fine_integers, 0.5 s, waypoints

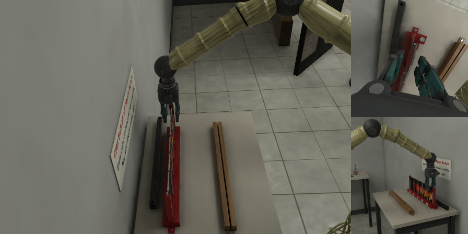R 927 -188 150, -1 1 -100, -97 -24 1, 37. Base. Camera 578 829 1009, 24 -74 -63, -96 -25 -7
92685,-18792,14953,-24716,19360,282,3714,0,0,0

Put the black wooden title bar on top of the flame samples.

94111,-16349,19953,-24664,19321,226,3700,1,1,-1
